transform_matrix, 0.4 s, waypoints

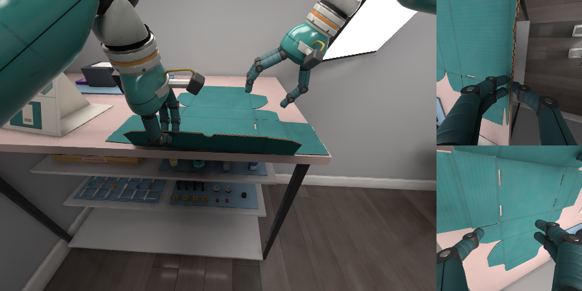R 595 -123 895, 20 41 -89, 2 91 42, 86, tips 0 -52 146, 12 51 147, -12 51 147. L 476 101 859, 32 -1 -95, -94 8 -32, 4, tips 0 11 146, 12 -10 147, -12 -10 147. Base. Head 0 38. Camera 194 0 1047, 79 0 -62, 0 -100 0
right matrix: -0.980 0.021 0.198 0.595 0.102 0.908 0.407 -0.123 -0.171 0.419 -0.892 0.895; gripper: 0.086; thumb: 0.000 -0.052 0.146; index: 0.012 0.051 0.147; middle: -0.012 0.051 0.147
left matrix: -0.081 -0.945 0.317 0.476 -0.997 0.082 -0.012 0.101 -0.015 -0.317 -0.948 0.859; gripper: 0.004; thumb: 0.000 0.011 0.146; index: 0.012 -0.010 0.147; middle: -0.012 -0.010 0.147
base: 0.000 0.000 0.000
head: 0.000 0.664

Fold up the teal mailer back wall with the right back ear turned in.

right matrix: -0.981 -0.012 0.193 0.599 0.110 0.786 0.608 -0.182 -0.159 0.618 -0.770 0.905
left matrix: -0.081 -0.946 0.314 0.476 -0.997 0.082 -0.011 0.101 -0.015 -0.314 -0.949 0.857; gripper: 0.000; thumb: 0.000 0.001 0.142; index: 0.012 -0.003 0.144; middle: -0.012 -0.003 0.144
